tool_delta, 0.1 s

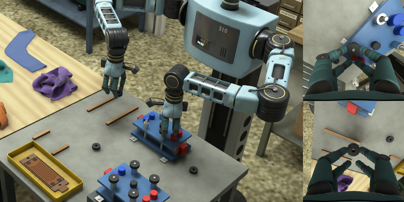R -52 980 1421, 0 100 0, -34 0 -94, 24, tips 19 -20 131, 19 20 132, -19 13 129, -19 -13 129. L 153 1016 1255, 0 100 0, 0 0 100, 23, tips 19 19 130, 19 -20 131, -19 -11 128, -19 11 128. Base. Camera 1125, 5 58 81, 100 -9 0

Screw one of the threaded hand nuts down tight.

R500500500500500500485t500506498i500490497m500499500r500500500 L503491499500500556484t500481492i500529486m500521488r500479488 B500500500
